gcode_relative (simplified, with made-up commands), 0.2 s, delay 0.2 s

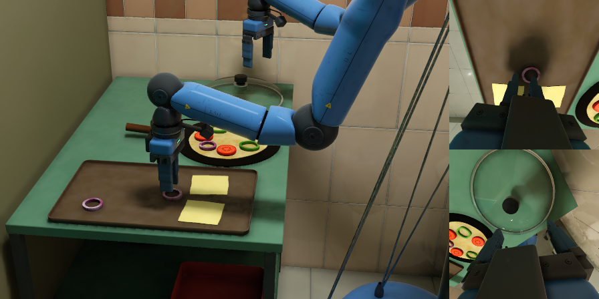R 640 -216 138, 0 0 -100, 0 -100 0, 94. L 472 394 51, 0 0 -100, 36 -93 0, 25. Base. Camera -372 1337 786, 52 -72 -46, -81 -59 0

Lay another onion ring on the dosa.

T2 G91 G1 X0.1 Y0.2 Z-14.0
